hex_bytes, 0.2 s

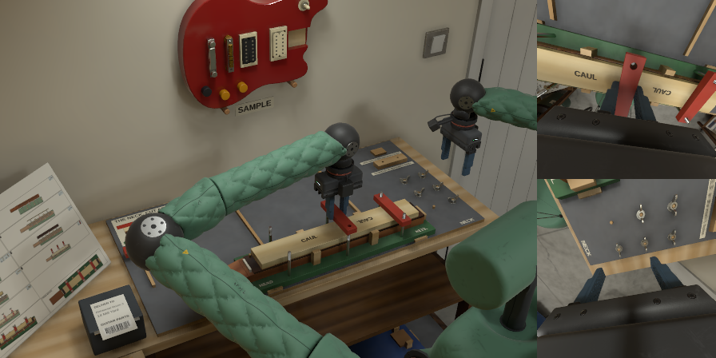R 506 1017 1529, 0 100 0, -44 0 90, 80. L 161 1024 1320, 0 100 0, 90 0 44, 27. Base. Camera 1150, -1 57 82, 100 1 0

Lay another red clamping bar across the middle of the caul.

80080080080080080046C7F87FE86A800800800FFF800800800
